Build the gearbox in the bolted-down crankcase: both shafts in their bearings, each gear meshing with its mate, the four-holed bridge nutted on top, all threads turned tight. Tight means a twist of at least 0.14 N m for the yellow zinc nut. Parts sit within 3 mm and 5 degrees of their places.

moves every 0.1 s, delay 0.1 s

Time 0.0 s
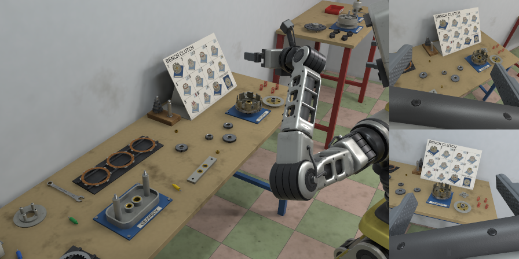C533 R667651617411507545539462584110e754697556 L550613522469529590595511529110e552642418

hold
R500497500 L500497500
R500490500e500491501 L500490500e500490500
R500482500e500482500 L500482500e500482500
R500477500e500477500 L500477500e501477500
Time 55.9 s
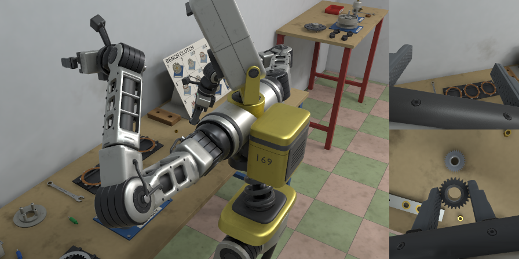C533 R495705581466594501502500600038e574655615 L434599485443529577581511557110e468628386

R474492454500487500500
R476493452500487500500
R478494451500486501500
R479495450500486501500e445500488
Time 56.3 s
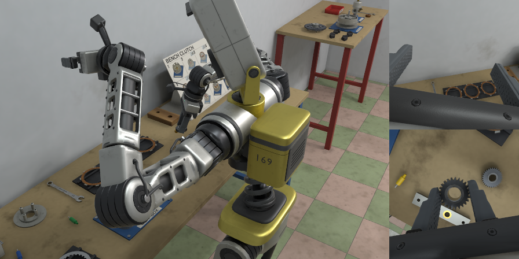C533 R484702560467594494481500598038e549658614 L434599485443529577581511557110e468628386

R479496450499486500500
R478497451499486500500
R475498453500486500500
R472500455500486500500
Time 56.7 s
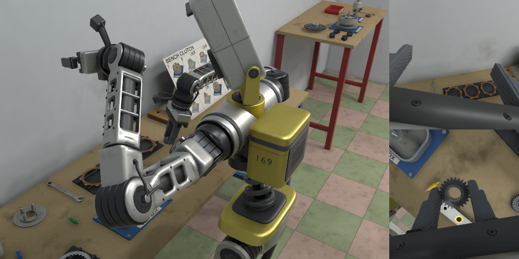C533 R475701541469594487463500593038e532658608 L434599485443529577581511557110e468628386

R471502455499486501500
R471504456499486501500
R471505457500486500500
R471506459500487500500
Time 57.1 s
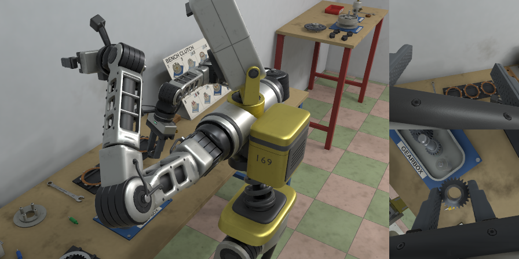C533 R461702519473594480442500582038e509660591 L434599485443529576581511557110e468628386

R474507462500488501500
R480506471499491501500
R487504482499494501500
R494502492
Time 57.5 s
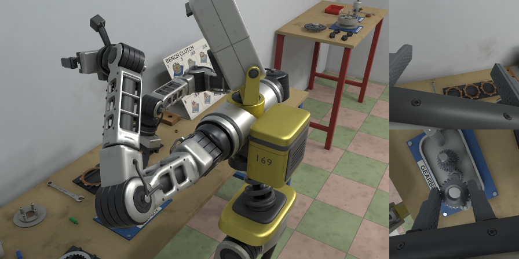C533 R451705504476594476430500572038e500661579 L434600485443529577581511557110e468628386

R498501498500499500500
hold
hold
R500507500
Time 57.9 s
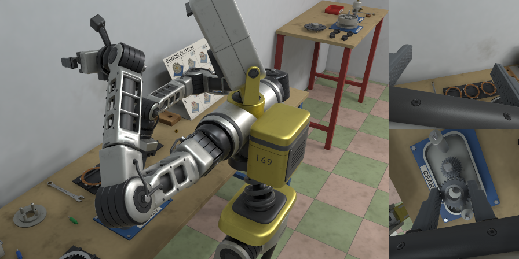C533 R450705503476594476429500570038e500661578 L434599485443529577581511557110e468628386

R500514501
R500516501
R500514500
R500518500
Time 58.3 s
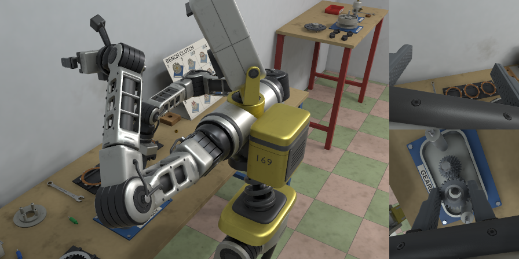C533 R450710503476594476429500570038e501663578 L434600485443529577581511557110e468628386

R501523500
R500526500
R500526500
R500521500
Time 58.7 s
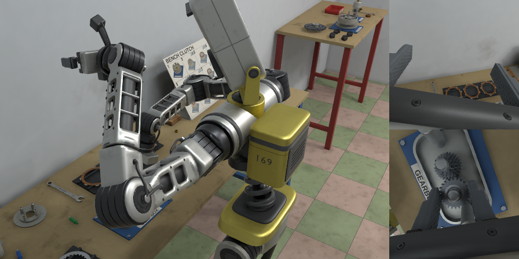C533 R450721503476594476429500570038e502669578 L434599485443529577581511557110e468628386

R500514500
R500507500
hold
hold
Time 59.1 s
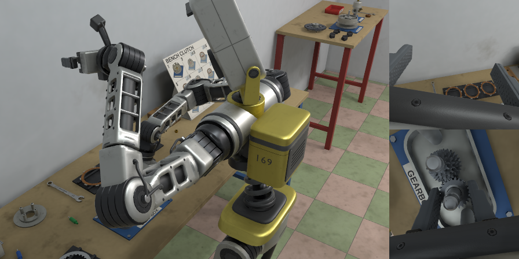C533 R450726503476594476429500570038e502671577 L434599485443529577581511557110e468628386

R501502500500500500510
R501502500500500500508
R500500500
hold
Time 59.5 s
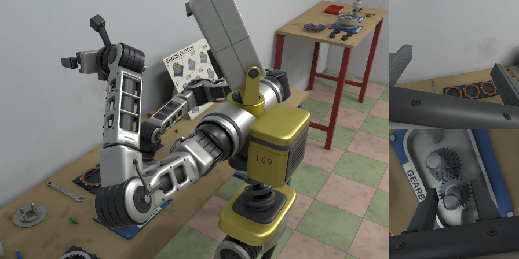C533 R450727503476594476429500570046e503671577 L434600485443529577581511557110e468628386

R499494500
R500485500
R500474500
R500466500
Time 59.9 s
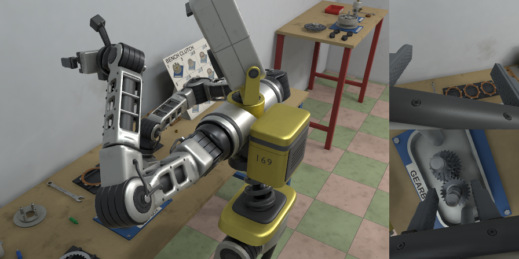C533 R450720503476594476429500570046e502668578 L434599485443529577581511557110e468628386

R500462500
R500461500
R500467500
R500476500
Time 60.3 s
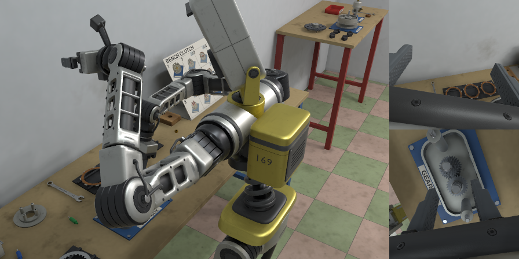C533 R450704503476594475429500570046e500660579 L434599485443529577581511557110e468628386

R500486500
R500494499
hold
hold
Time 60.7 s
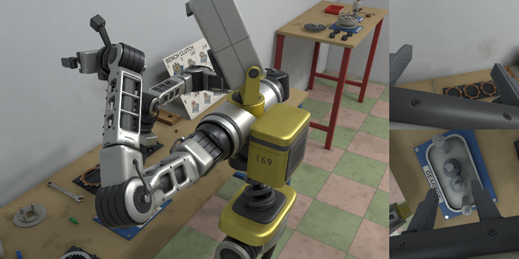C533 R450700503476594476429500570046e500658578 L434599485443529577581511557110e468628386

hold
B499500503
B496500511
R500500500 B493500523
B490500536
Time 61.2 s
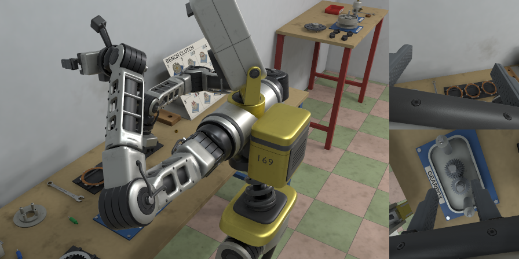C533 R451700499477594475426500568046e498658576 L435600481440529575579511560110e473628383

L501500498 B487499547
R500500499 B483499556
B481499564
B480499570
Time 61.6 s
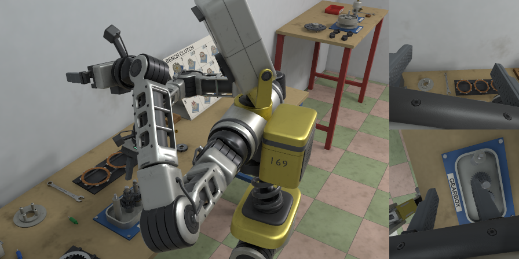C533 R457700480481594471416500555046e490658564 L444600459429529564569511572110e497628369

L500500499 B479498574
R500500500 B478498576
B478499575
B479499573
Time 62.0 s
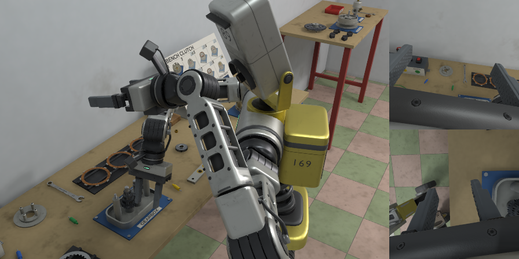C533 R467700459487594468407500537046e484658550 L459600436417529548553511584110e524629360

B480499569
B482499563
B484499555
B487499545
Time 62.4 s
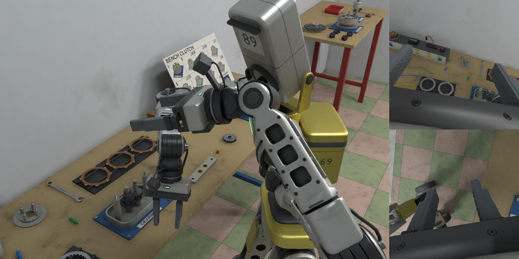C533 R484700438495594466401500515046e480658528 L482600414409529529533511594110e567629354

L499500501 B490499534
R499500501 B494500522
L498500501 B497500510
R499500501 B492500495
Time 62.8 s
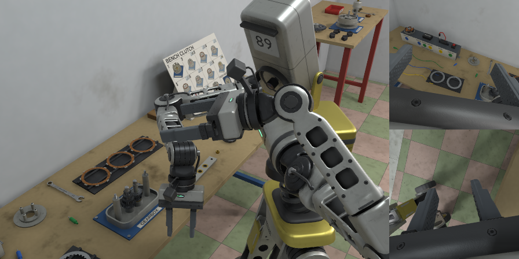C533 R491700433497594466400500508046e480658522 L490599408407529522526511596110e579628355

R499500501 B479500479
B464501465
L504498502 B453502456
R502499500500501500500 B450502453
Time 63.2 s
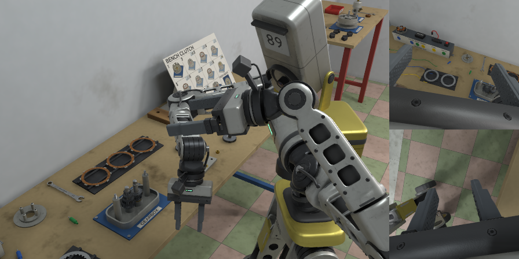C533 R500700442494594466401500517046e498658532 L496599417409529530534511593110e581628356

R500500500 B455502458
B466501469
B483501484
L498501499
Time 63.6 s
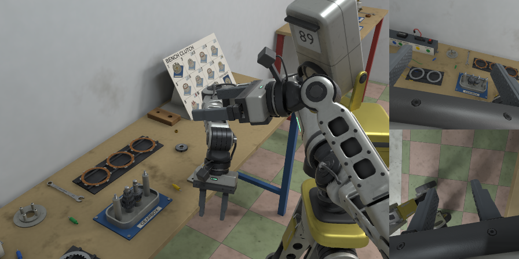C533 R512700450491594467404500527046e516658539 L506599426412529539543511590110e584627356

hold
R499501499
hold
hold
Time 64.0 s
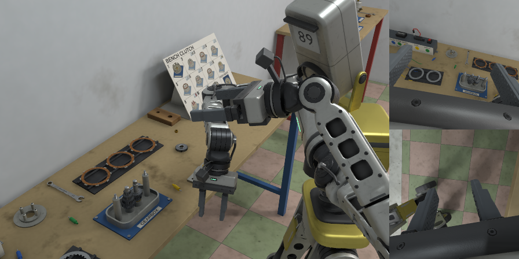C533 R511700449491594467404500527046e517658539 L505599425412529539543511590110e584628356

hold
R498501512500503500526
R496501525499507501500
R493502539499511502500
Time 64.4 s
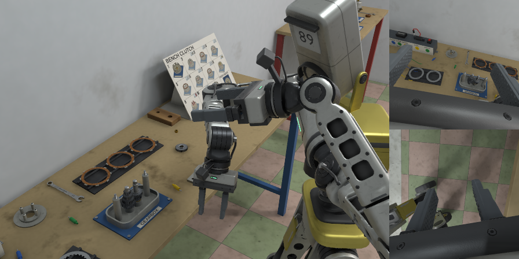C533 R510701454489594467405500532072e518658544 L505600425412529539543511590110e584628356

R491503548499513502500
R491504552499514502500
R491504553498515502500
R491505554499515501500
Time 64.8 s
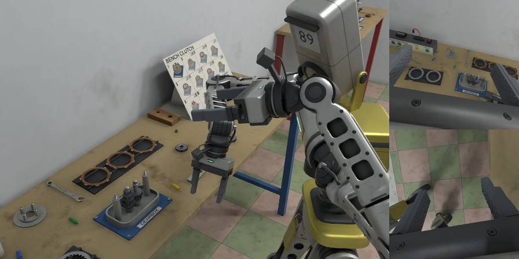C533 R507702473480593468413498549072e521660560 L505599425413529539543511590110e584628356

R491506554499515501500
R491507554499515502500
R491508554499515502500
R491509553499515502500
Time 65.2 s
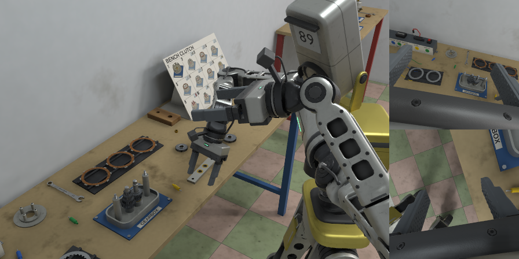C533 R503705497470591472426497568072e532661581 L505599425413529539543511590110e584628356

R491509553499515502500
R491510553499515502500
R491511554499515502500e539495530
R491511554499515502500e539493526
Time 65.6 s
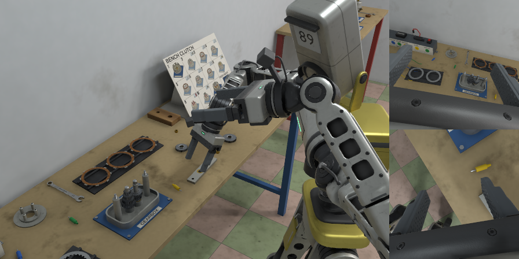C533 R499710524461589478446497584072e552661600 L505600425413529539543511590110e584628356

R491511553499515502500
R491512553499515502500
R491513553499515502500
R491514553499515502500
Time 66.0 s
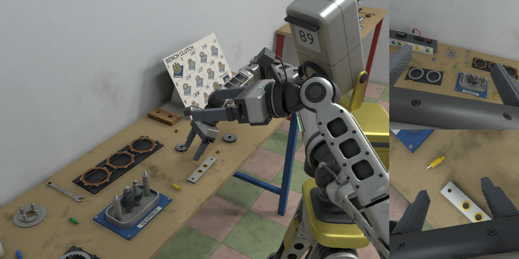C533 R495715547454588487467497594072e568659608 L505600425413529539543511590110e584628356

R492514553498515502500
R492515553498515502500
R492515553499515502500
R493516550499514502500
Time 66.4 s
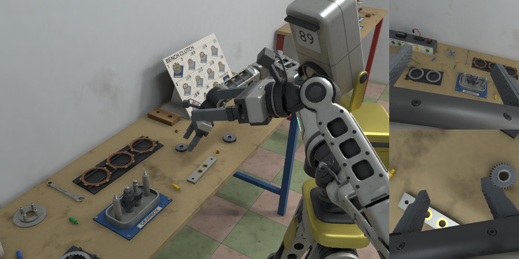C533 R492721568450586494486499599072e576657611 L505599425413529539543511590110e584628356

R493515546499513502500
R495512535500510502500
R497507523500507501500
R499503511
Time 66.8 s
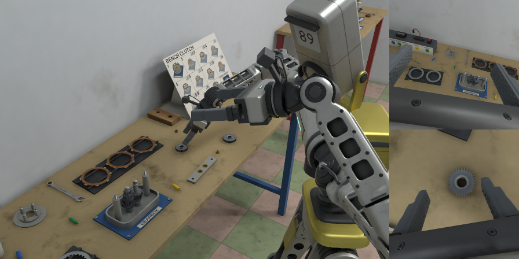C533 R489726586447585502504500600072e581657612 L505599425413529539543511590110e584628356

R500501503
hold
hold
R496509499
R493519499500501500500
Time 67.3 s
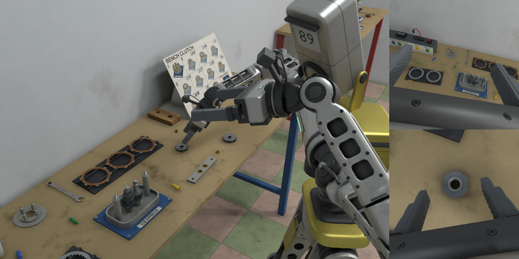C533 R489727587447585503505500600072e580657611 L505599425412529539543511590110e584628356

R492524499e487507497
R492523500
R493517501
R497513500
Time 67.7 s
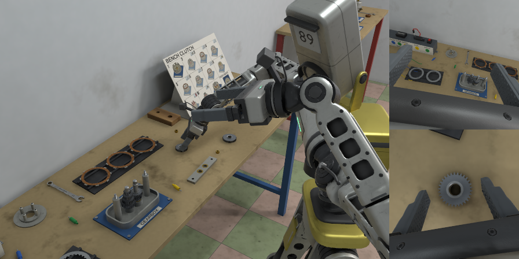C533 R485737587447585503506500600072e575661610 L505600425412529539543511590110e584628356

R498507500
hold
hold
R501499500500500500460
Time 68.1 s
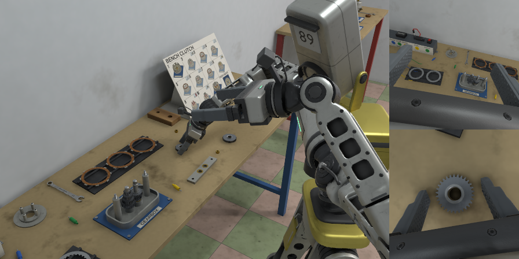C533 R485740587447585503506500600072e574662610 L505599425412529539543511590110e584628356

R501499500500500500460
R500500500500500500460
hold
hold
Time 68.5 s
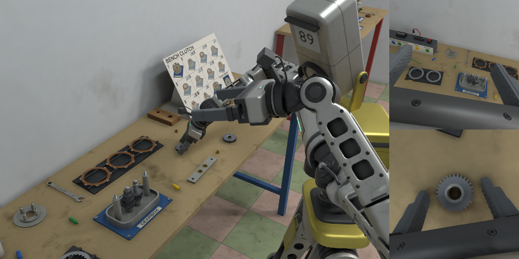C533 R485739587447585503506500600046e574662610 L505599425412529539543511590110e584628356

R500500500500500500460
R500500500500500500490
R500500500500500500490
R500500500500500500490
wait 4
R503489500
R506477500
R506469497500499501500
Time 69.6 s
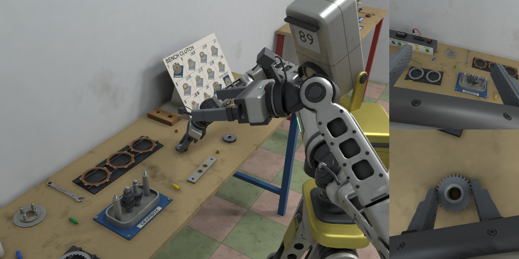C533 R485738587448585503506500600046e575661610 L505600425413529539543511590110e584628356

R504466492500498500500
R496466480500495500500
R487467468500491500500
R482469461500489500500
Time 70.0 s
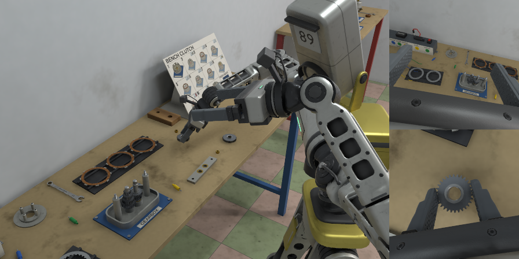C533 R486722581447585500501500600046e576657611 L505599425412529539543511590110e584628356

R481472458500489500500
R480475457500490500500
R479477456500490500500e466499488
R479479455500489500500e464498485
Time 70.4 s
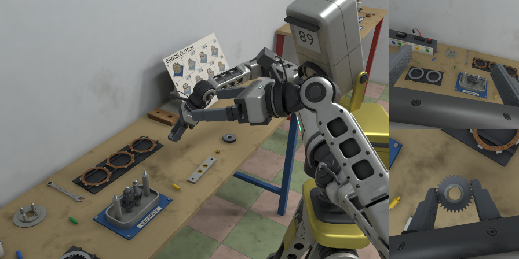C533 R477710563448585492484500599046e563658607 L505599425412529539543511590110e584628356

R479482453500489501500
R479486453499490501500
R478488452499490500500
R478490451500489500500
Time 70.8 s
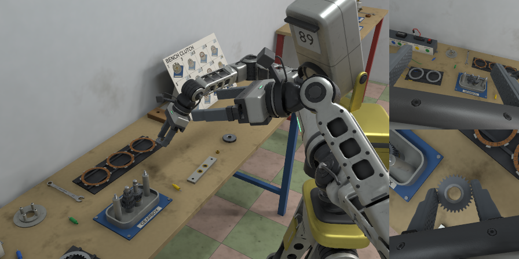C533 R469704545449585484471500596046e551659600 L505599425412529539543511590110e584628356

R478493451500489501500
R478498452500490501500
R479502452500490500500
R480506454500490500500
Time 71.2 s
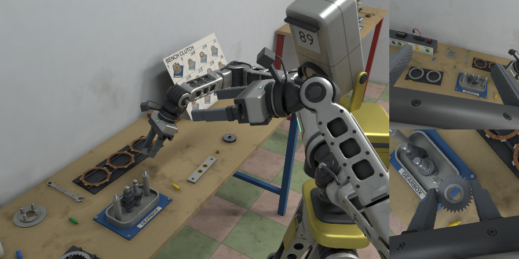C533 R458701521453585476454500589046e533660583 L505599425412529539543511590110e584628356

R482509459500491501500
R486509469500493501500
R491506480499495500500
R496503491
